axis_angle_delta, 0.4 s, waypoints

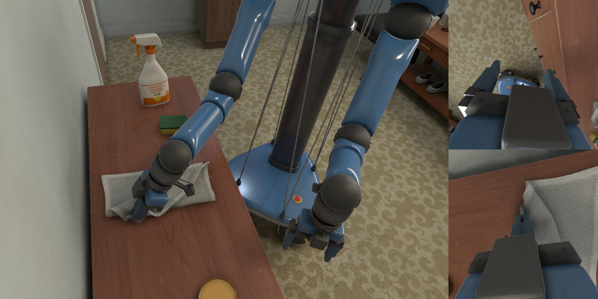R 776 -230 22, 36 -34 -87, -69 -72 0, 4. L 656 200 37, 7 0 -100, 20 -98 2, 94. Camera 1072 121 737, -63 -26 -73, -46 89 8

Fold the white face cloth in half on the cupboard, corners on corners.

right position: -3.1 -0.5 5.0; rotation: 0.28 -0.19 0.94 11.3; gripper: 0.3
left position: -0.1 0.0 -0.1
